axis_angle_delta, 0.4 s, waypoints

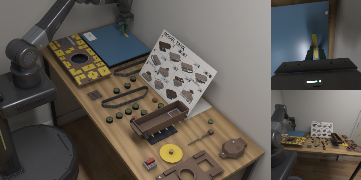R 769 154 853, 0 0 -100, 100 -1 0, 17. Base. Camera -302 -1422 2102, 44 58 -68, 82 -56 5

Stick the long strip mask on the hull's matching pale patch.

position: -0.1 0.0 0.1
base: 0.0 0.0 0.0
